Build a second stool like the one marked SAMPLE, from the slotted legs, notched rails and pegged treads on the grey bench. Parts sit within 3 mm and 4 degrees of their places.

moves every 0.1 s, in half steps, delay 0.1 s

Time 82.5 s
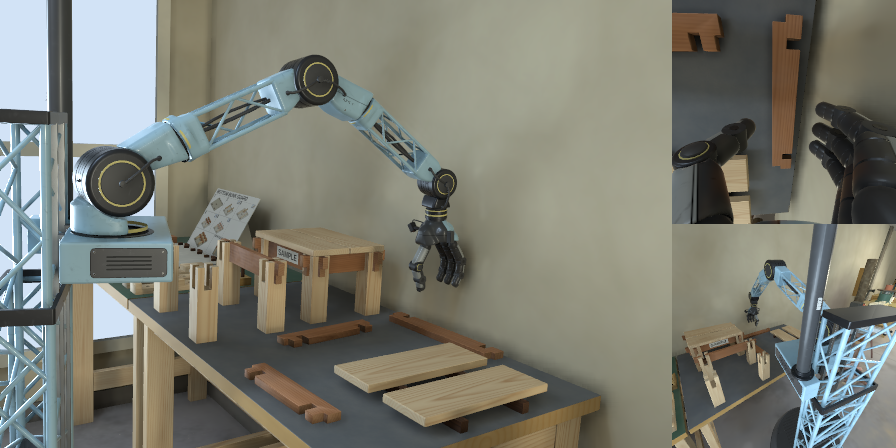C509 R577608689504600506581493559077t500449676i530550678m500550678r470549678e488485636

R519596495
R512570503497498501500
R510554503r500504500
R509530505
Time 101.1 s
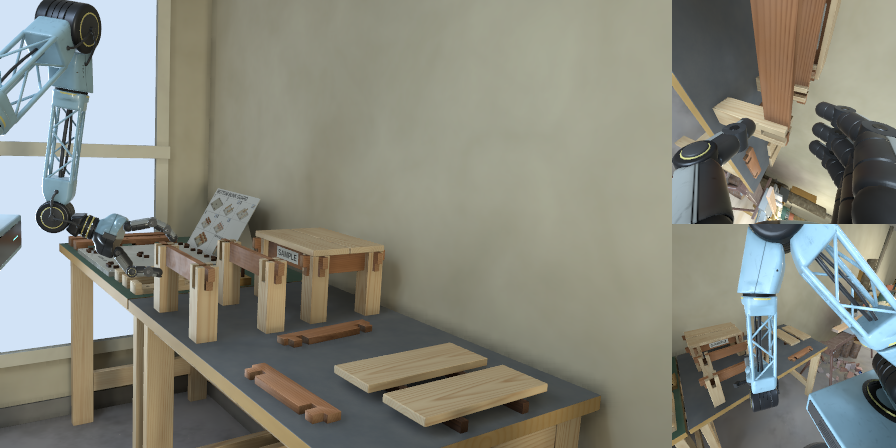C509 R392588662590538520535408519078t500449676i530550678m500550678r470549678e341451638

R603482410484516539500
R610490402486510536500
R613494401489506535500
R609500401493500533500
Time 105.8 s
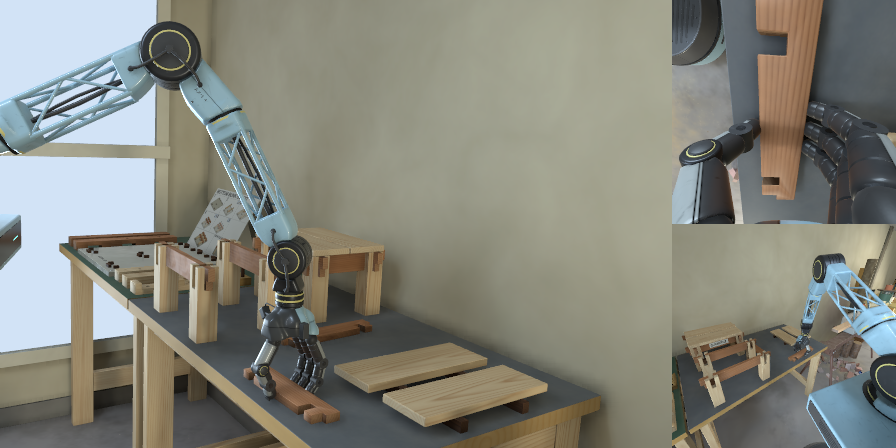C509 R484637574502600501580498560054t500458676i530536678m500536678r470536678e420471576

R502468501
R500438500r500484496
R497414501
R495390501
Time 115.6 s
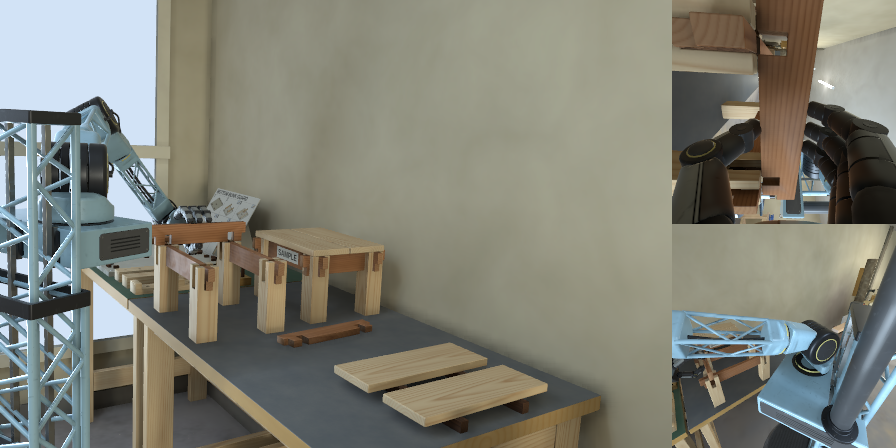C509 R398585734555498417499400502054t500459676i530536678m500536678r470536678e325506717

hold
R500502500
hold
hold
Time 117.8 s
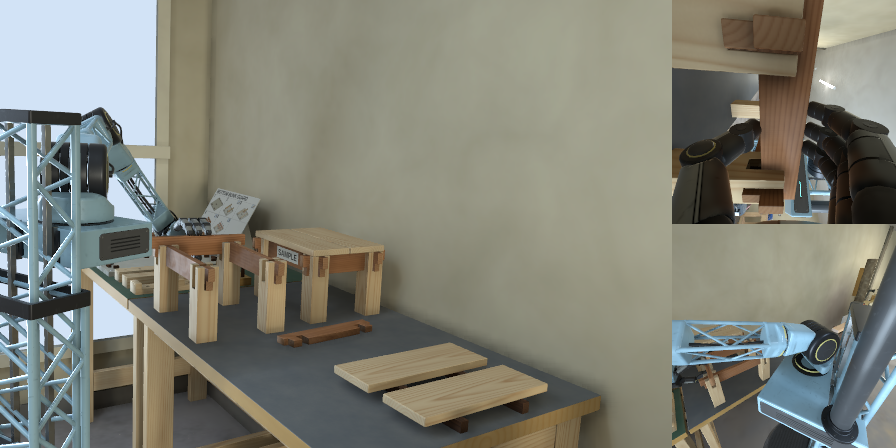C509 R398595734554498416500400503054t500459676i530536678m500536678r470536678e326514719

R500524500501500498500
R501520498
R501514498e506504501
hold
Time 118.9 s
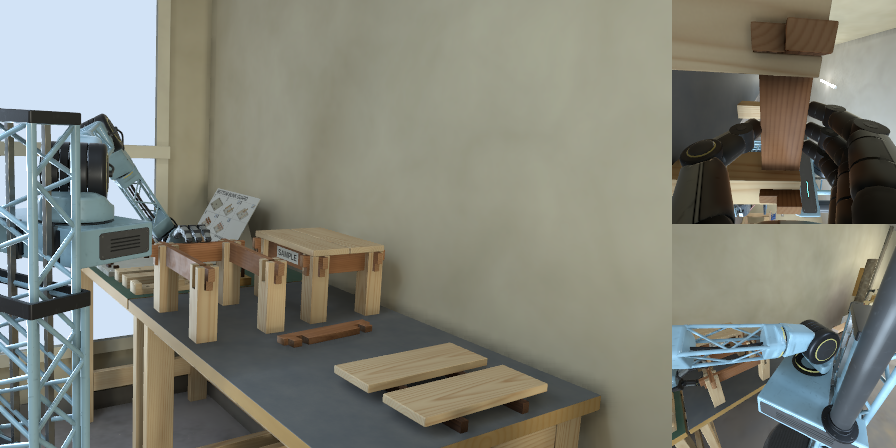C509 R398600734554498416499400502056t500458676i530538678m500538678r470538678e327518720

hold
Rt500499500i500501500m500501500r500501500
Rt500495500i500505500m500505500r500505500
Rt500490500i500510500m500510500r500510500
Rt500490500i500511500m500511500r500511500
Rt500494500i500507500m500507500r500507500
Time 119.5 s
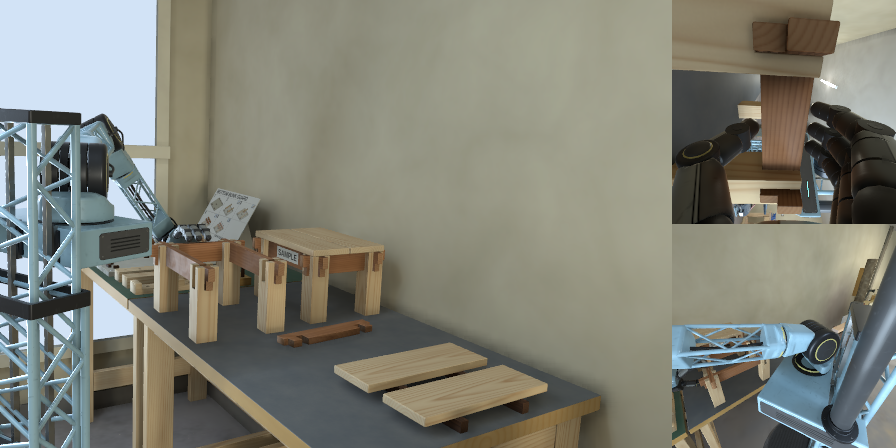C509 R398601734554498416499400502070t500452676i530545678m500545678r470545678e327518720

Rt500498500
hold
R496500507
R486500520
R482490536502498504500
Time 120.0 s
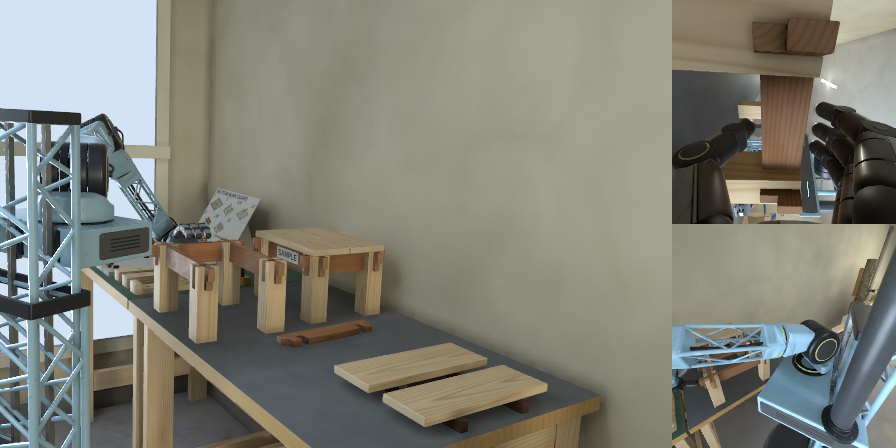C509 R397600735554498416499400501078t500448676i530550678m500549678r470549678e327519720

R482470550510496511500
R493446552519494518500e497434489
R509426544528492528500e483398474
R525416528534488534500e469376461
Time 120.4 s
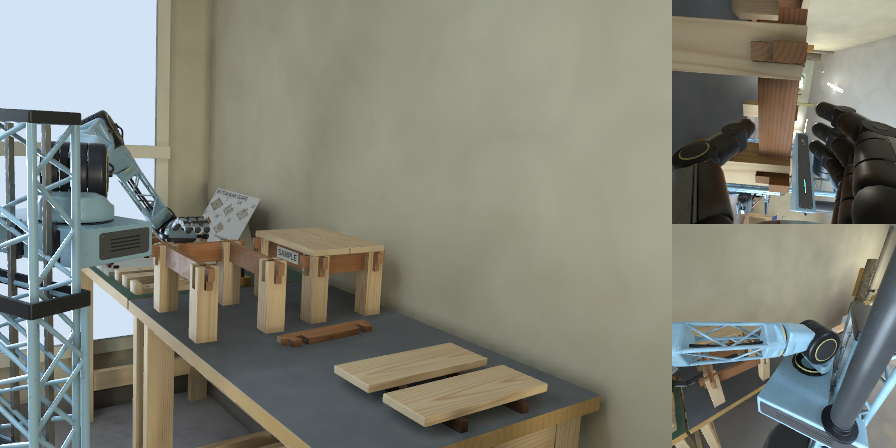C509 R395596743556507418506400495078t500448676i530550678m500549678r470549678e327514719

R537414512536486537500e467364449
R547422495538486538500e471364442
R556428479539486537500e477368436
R565434464537486536500e483372430
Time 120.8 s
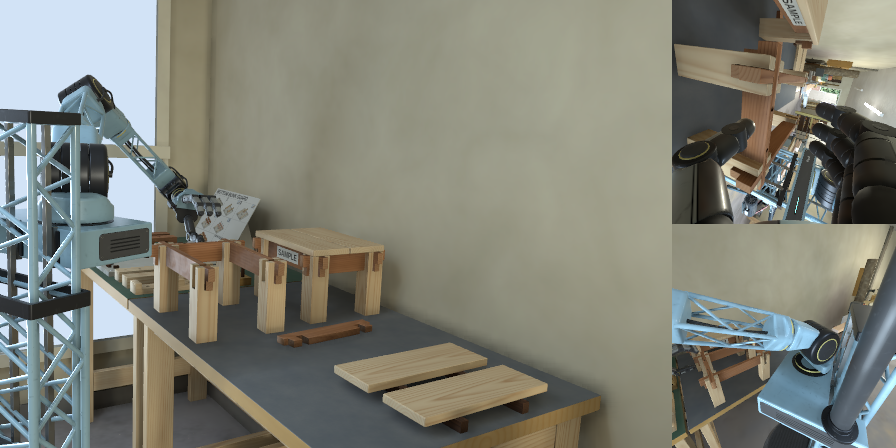C509 R401581747557540428531409474078t500448676i530550678m500550678r470549678e322489711

R572440447537486536500e488380426
R577450439536488533500e492398430
R578460434532490528500e496418440
R577470431530490524500e512426447
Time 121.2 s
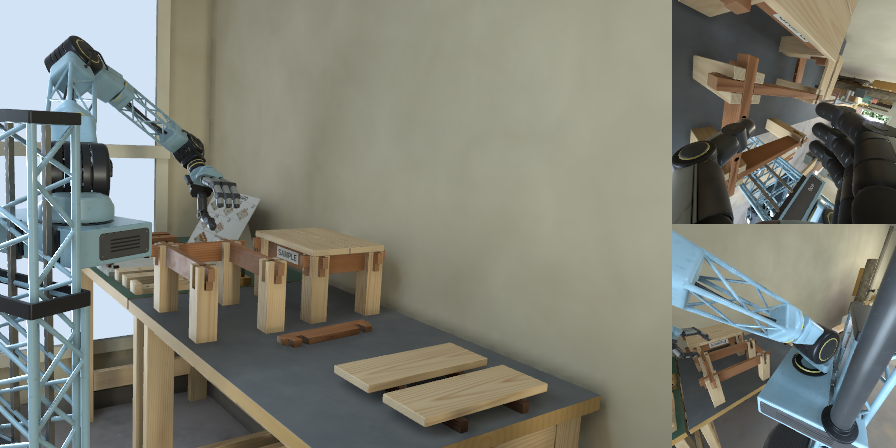C509 R415570738549569446554428457078t500448676i530550678m500550678r470549678e319465697

R581476425528492523500e544412445
R586482416526494522500e577400439
R593488408526494522500e599398433
R592496406526494520500e610408430
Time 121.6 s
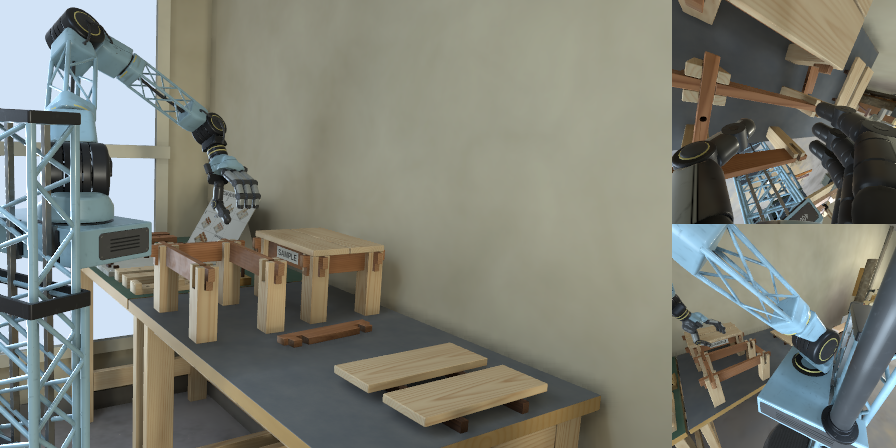C509 R431565724538585464567448448078t500448676i530550678m500550678r470549678e328448686

R589498406524496519500e610422434
R585502413519498516500e604440445
R579506421517500515500e598454451
R572512428515500511500
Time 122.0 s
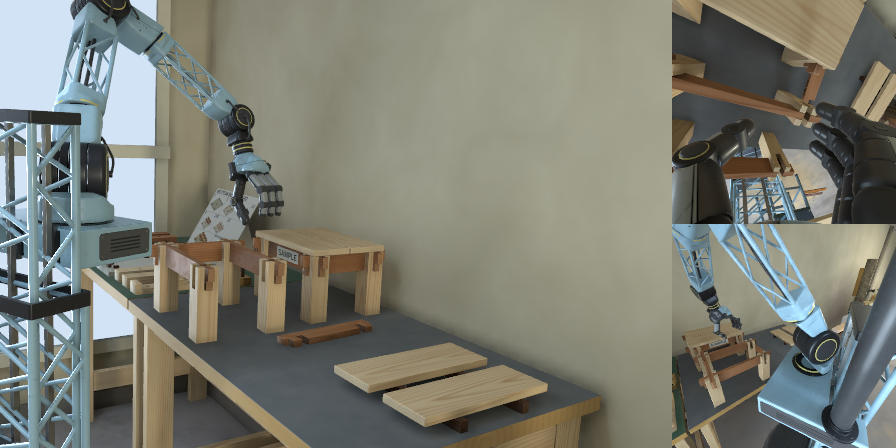C509 R448565706527594479575466443078t500448676i530550678m500550678r470549678e349433673

R571512430515500511500e579480472
R573514431513502510500e567496493
R582522427513504510500e566514518
R593534420514506513500e576534537
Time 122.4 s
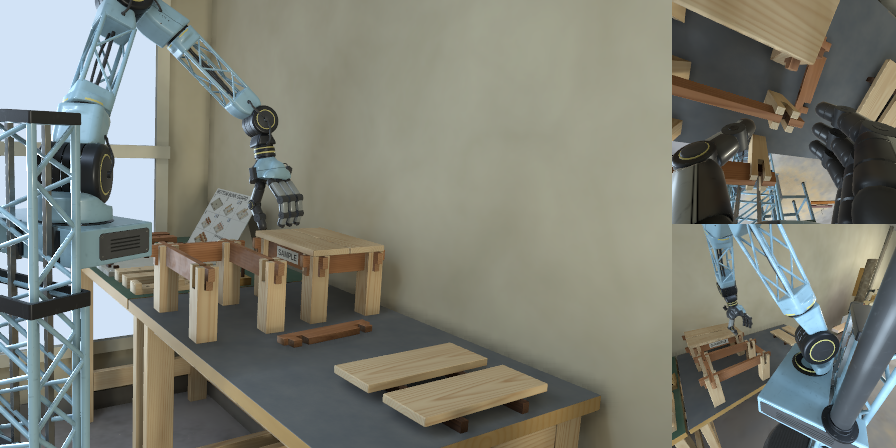C509 R463568692519598489577478440078t500448676i530550678m500550678r470549678e366428668

R600544419514508513500e588552556
R601552429512510512500e592570568
R594562446508510509500e599576565
R584574463507512508500e606576548
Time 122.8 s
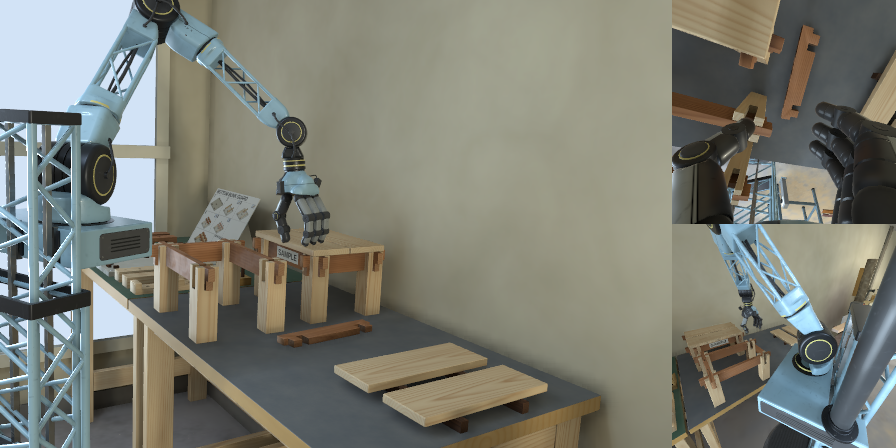C509 R482576677510599497575490435078t500448676i530550678m500550678r470550678e382438678

R576586477505514507500
R564604493501516505500
R551622509500514504500
R533634519501512503500
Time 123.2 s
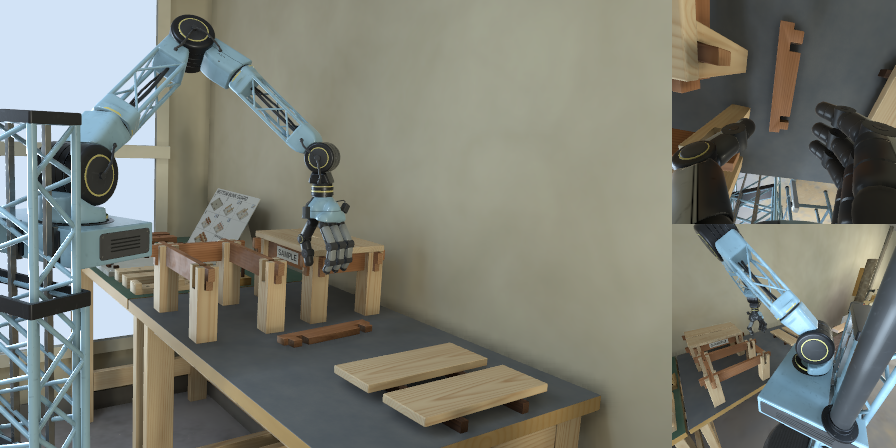C509 R497593672504600499569496428078t500448676i530550678m500550678r470550678e404454687

R521632519502508501500
R508614514500506500500
R503590511
R498560508
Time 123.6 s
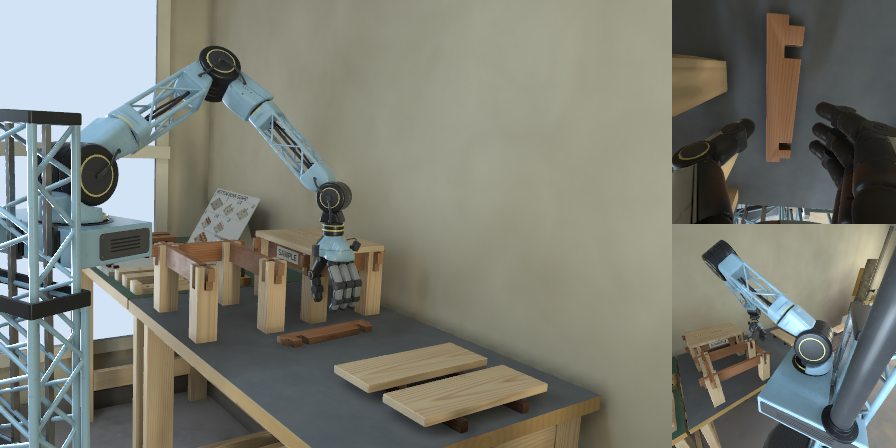C509 R503618675501600498564498423078t500448676i530550678m500550678r470549678e418472693

R498536503
R499516502
hold
hold
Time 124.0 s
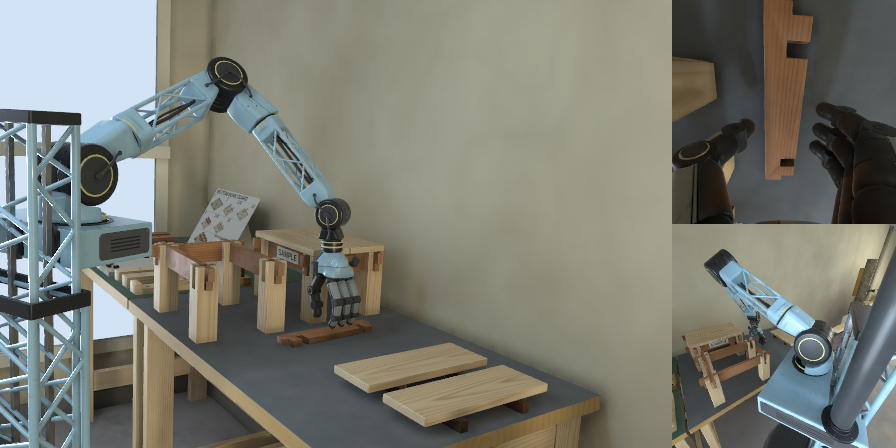C509 R503628676501600498564497423078t500448676i530550678m500550678r470549678e422477694

hold
R499512502
R500524500
R500536500
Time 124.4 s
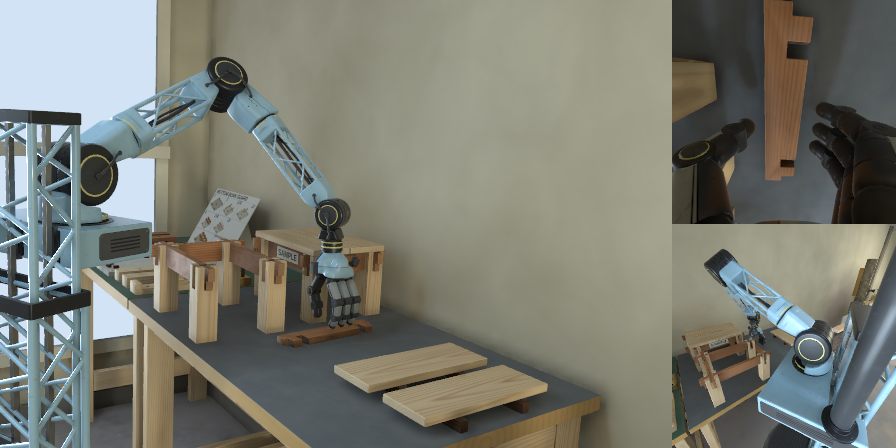C509 R503628676502600498564497423078t500448676i530550678m500550678r470549678e422477694

R500540500
R498538499
R498528499
R500514500
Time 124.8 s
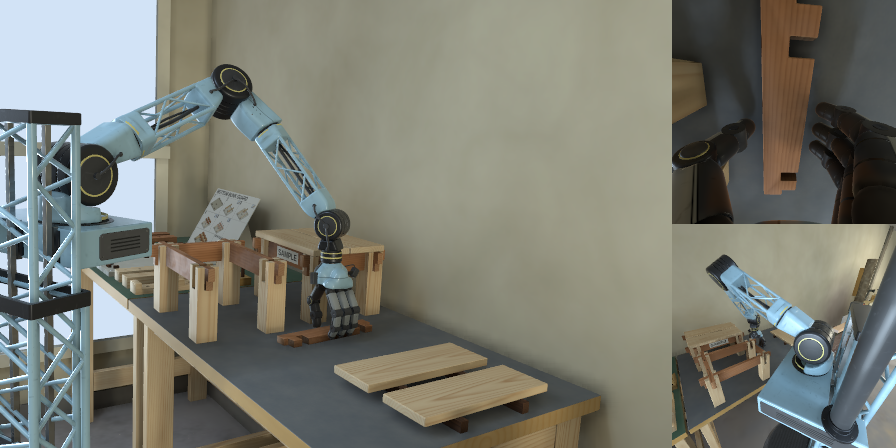C509 R503636676502600498564497423078t500448676i530550678m500550678r470549678e425482694

hold
hold
hold
Rt500502500i500498500m500498500r500498500
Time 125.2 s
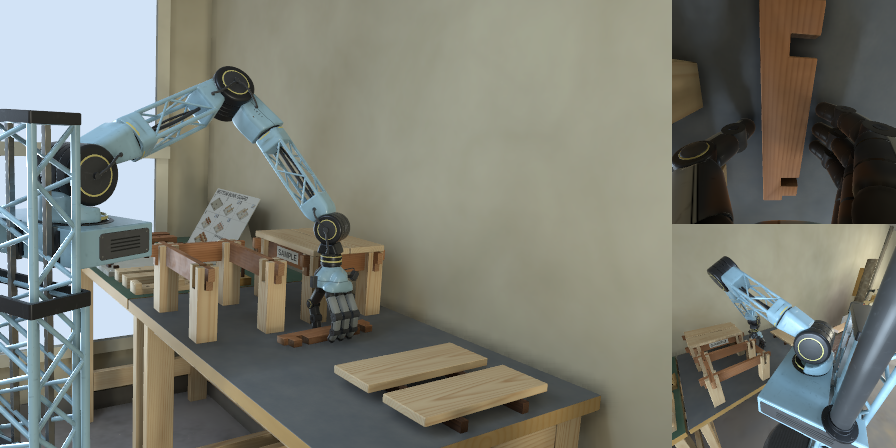C509 R503637676501600498564498423078t500448676i530550678m500550678r470549678e426483694

Rt500505500i500495500m500495500r500495500
Rt500509500i500491500m500491500r500491500
Rt500512500i500489500m500489500r500489500
R501502498t500512500i500488500m500488500r500488500
Rt500512500i500495500m500495500r500495500
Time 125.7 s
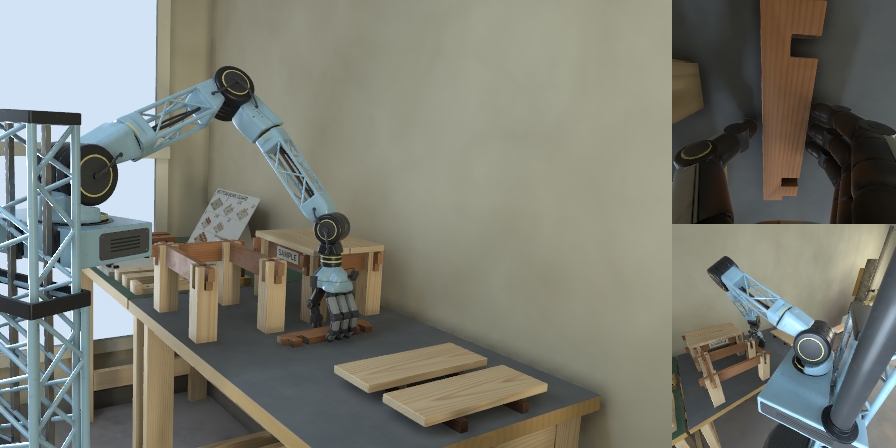C509 R502637676501600498564498423062t500455676i530541678m500540678r470540678e426482694

Rt500501500i500495500m500495500r500495500
Rt500506499i500498499m500497499r500497499
Rt500516496i500492498m500491498r500491498
Rt500528493i500487497m500487497r500487497
R501500498t500530492i500486497m500486497r500486497
R501486498t500530492i500485497m500485497r500485497
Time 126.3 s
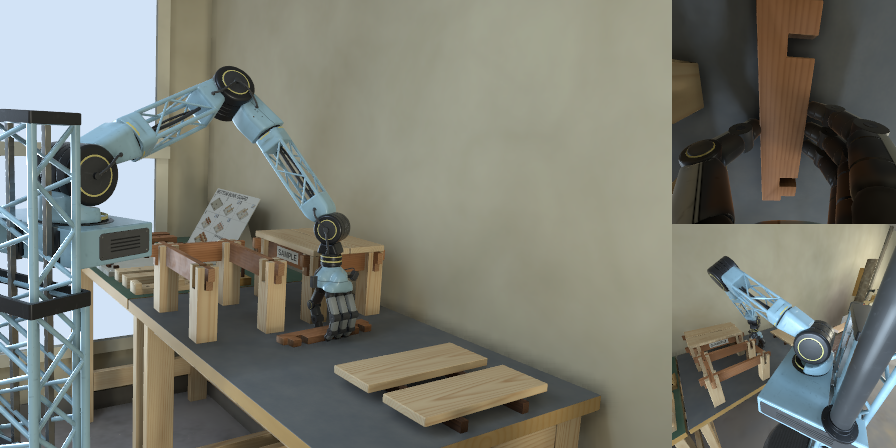C509 R502637676501600499564498423054t500459675i530536678m500536678r470536678e427482694

R499468497500500500500
R497438494507498504500e489452480
R494414487514498508500m500484496r500484496e498434460
R488392477526496515500e510416434
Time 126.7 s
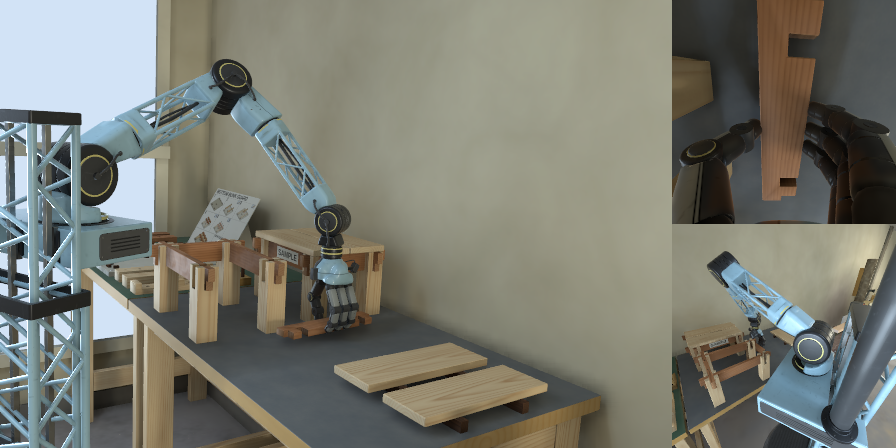C509 R502629675500600501565501424054t500459676i530537678m500536678r470536678e425478692

R480380470535494523500e525404406
R472374465541494529500e535406388
R465376465543494530500e533416385
R454380471544496532500e526428392
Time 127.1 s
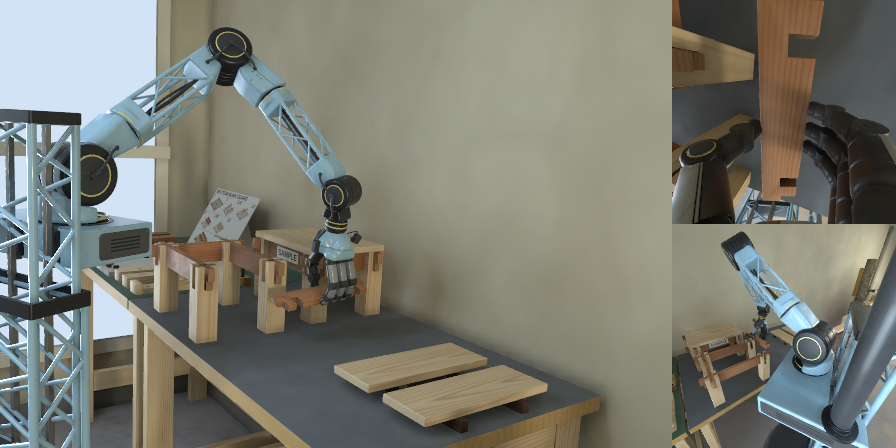C509 R497606670485596524565528429054t500459676i530537678m500536678r470536678e428460676

R445382475544498532500e521440401
R433388480542500536500
R424396483542502536500
R414410489541504538500
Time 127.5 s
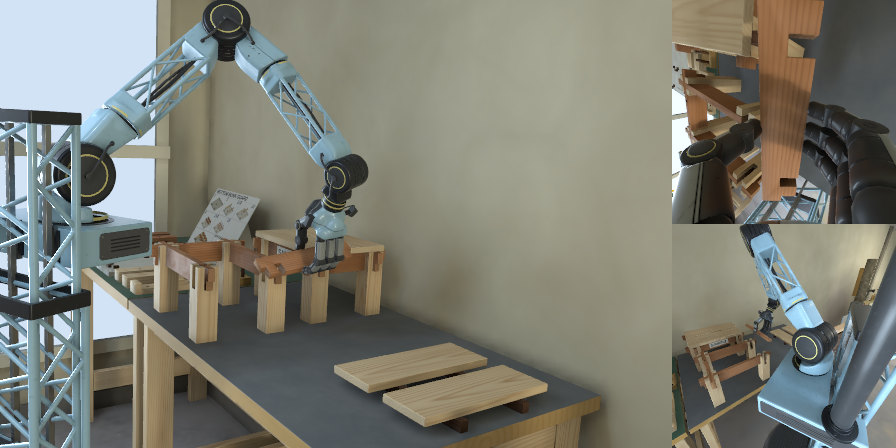C509 R485583667467581549557559442054t500459676i530537678m500536678r470536678e431446657

R409424493540506539500
R406446498540506539500
R407466501540504539500e534514469
R411484501540504539500e551532481
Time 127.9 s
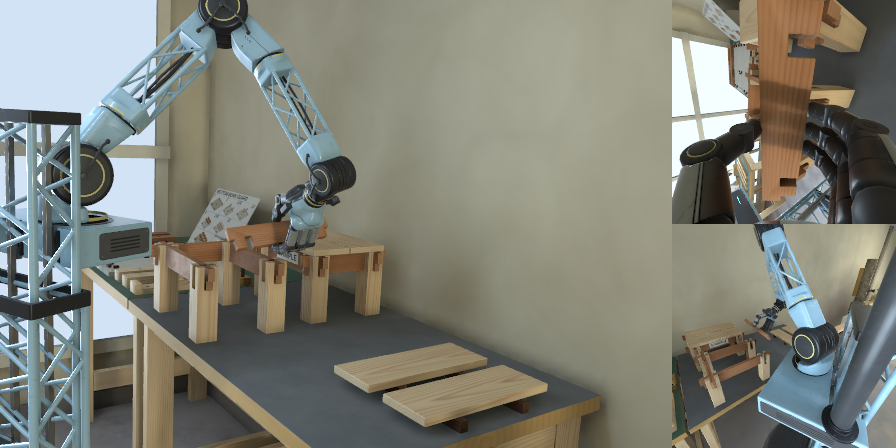C509 R467569666453555569537583459054t500459676i530537678m500536678r470536678e432440644

R416502502538504538500
R421522500541504538500
R429540498540502535500
R445558498535502527500e605602466
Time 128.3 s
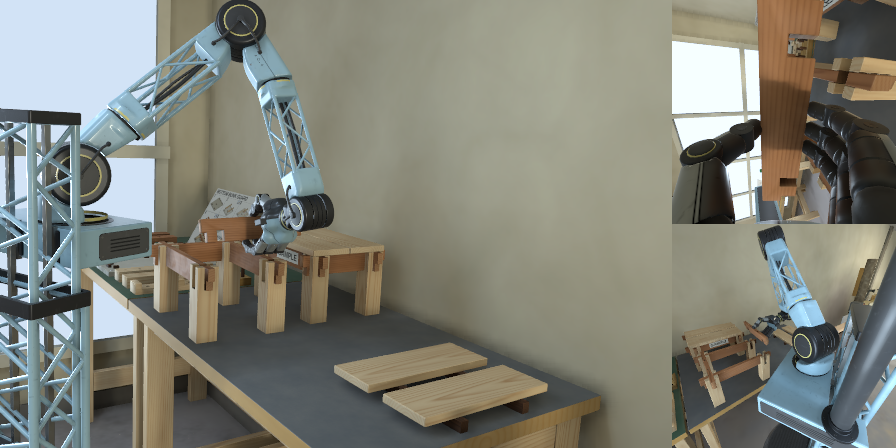C509 R450569667445523581514597482054t500459676i530537678m500536678r470536678e443448641

R462566498527502521500e598594444
R479554497516500512500e572570440
R490538497508500507500e542542460
R497520501e517518482
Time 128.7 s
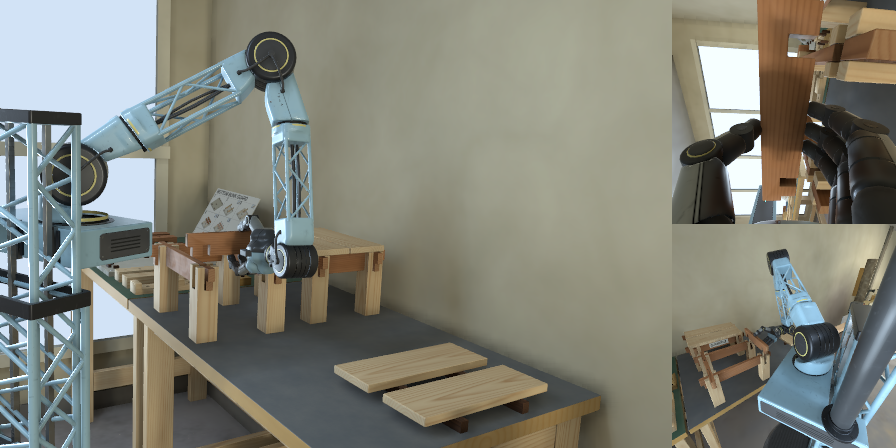C509 R444580666444503583502600498054t500459676i530537678m500536678r470536678e461466632

R497508501e504506493
hold
hold
hold
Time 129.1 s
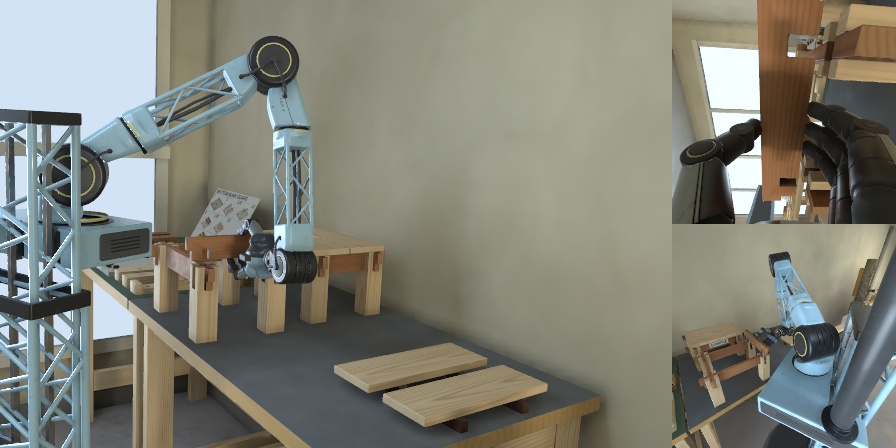C509 R444582666444502583501600498054t500459676i530537678m500536678r470536678e463469629

R500508500
R500516500
R500518500
R500514500
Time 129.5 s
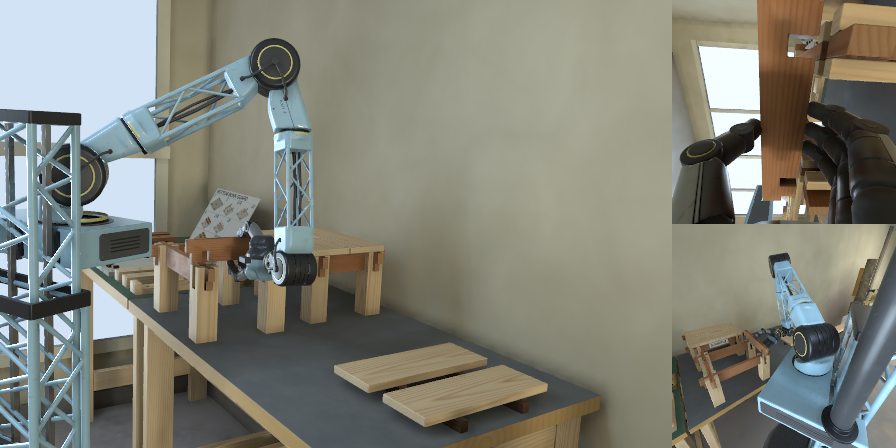C509 R444584666444502583501600498054t500459676i530537678m500536678r470536678e464470630

R498510499
R500510500
R500510500
R500512500
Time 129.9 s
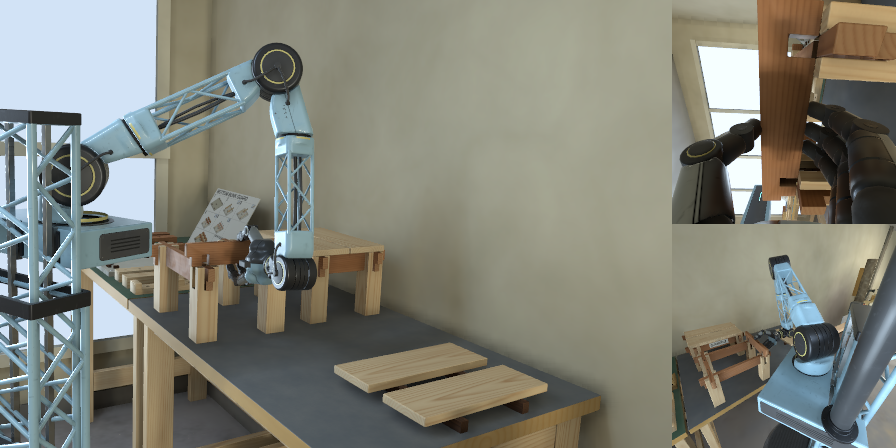C509 R444586666444502583501600498054t500459676i530537678m500536678r470536678e466472630

hold
hold
hold
R500510500501502498500
R502520501502502497500
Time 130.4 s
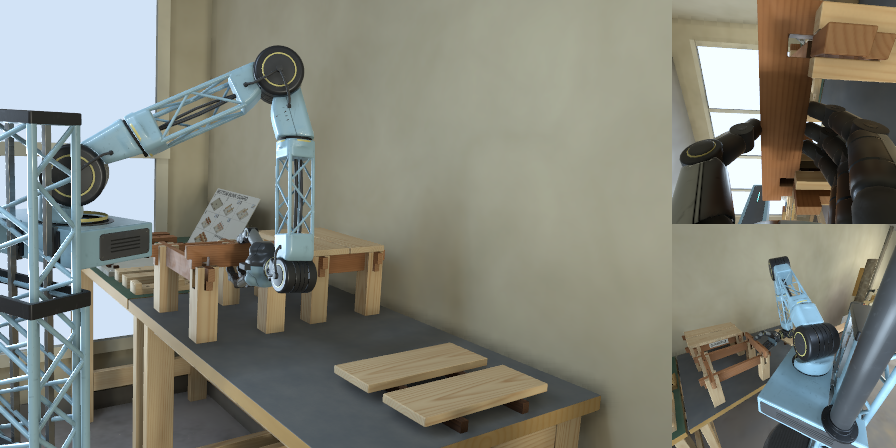C509 R444587666444502583501600498054t500459676i530537678m500536678r470536678e466474630

R502524501502500497500
R500520500502500497500
R498516499
R498512499
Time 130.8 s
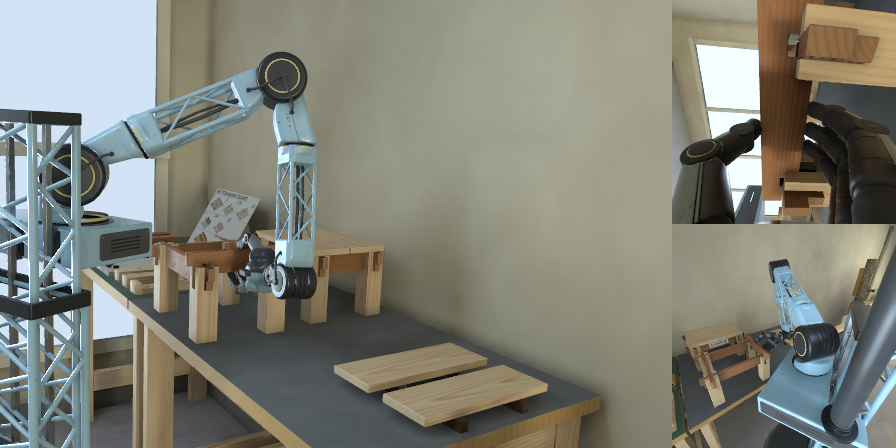C509 R444592667445502583503600499054t500459676i530537678m500536678r470536678e469477629

R498508499
R498506499
R498508499
R500512500499500502500
